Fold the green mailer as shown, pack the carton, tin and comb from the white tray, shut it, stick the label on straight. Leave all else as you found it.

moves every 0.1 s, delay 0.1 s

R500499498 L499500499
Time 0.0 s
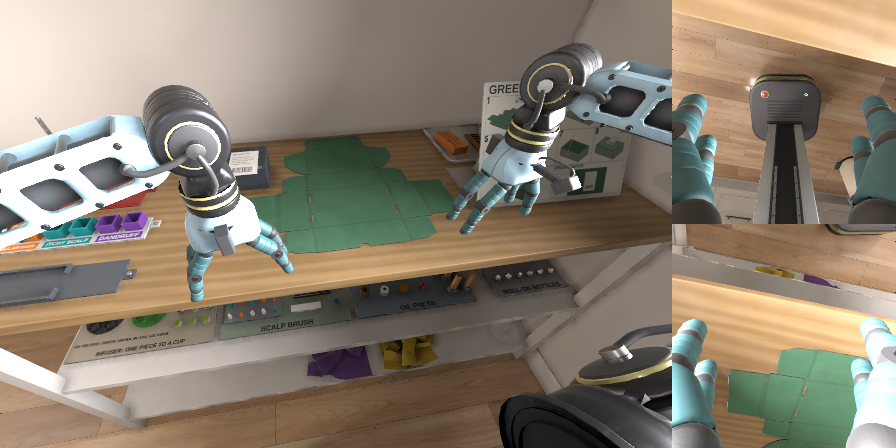C544 R565578347500600500407500462112t519434631i519566631m481566631r481434631e611527286 L462581316500600500593500538112t519566631i519434631m481434631r481566631e401537270

hold
R498501496500498501500
R495503493499495503500e503510500 L500499498
R491506489498490505500e505518501
R485507486497485508500e506527503
R477508483497478510500e505532506
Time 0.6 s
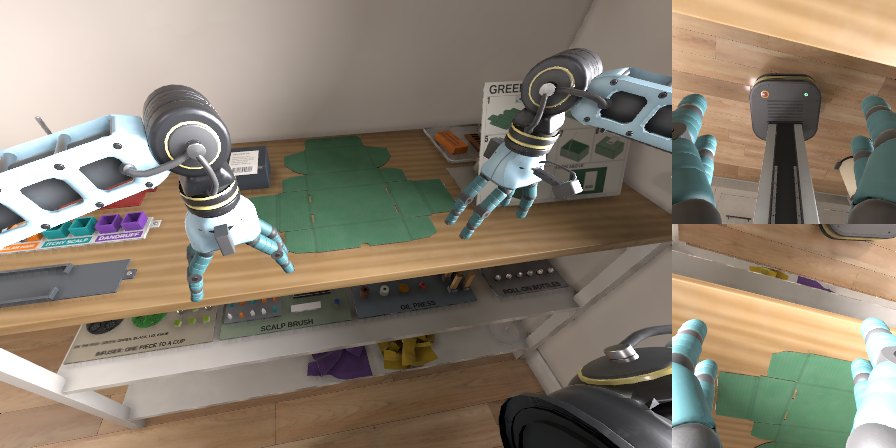C544 R563580345496600498410496456112t519434631i519566631m481566631r481434631e612530286 L462581315500600500593500538112t519566631i519434631m481434631r481566631e401537270

R467508480497472511500e503538511
R458506478498466511500e497540519
R449502476500460510500e492541526
R445497475502456509500 L499500499
R443492473505452506500e476539540
